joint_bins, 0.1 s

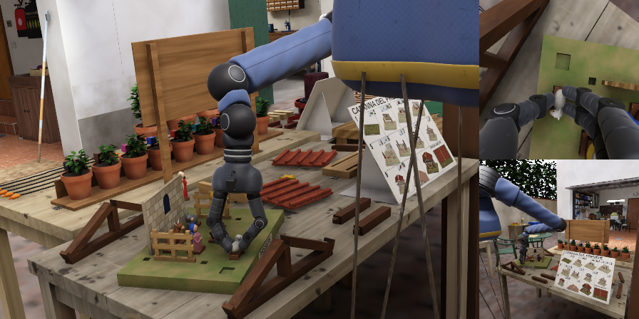R joints 61 19 -99 108 -68 -29 138, 492 108 66, -4 19 -98, 83 56 7, 9, tips 0 -17 176, 15 14 178, -15 16 178. Torso joints 912. Base. Camera -355 817 554, 73 -64 -26, -67 -73 -9

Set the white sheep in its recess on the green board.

127 128 128 127 129 128 127 0 128 128 128 128 128 128 128 128 128 128 128 128 128
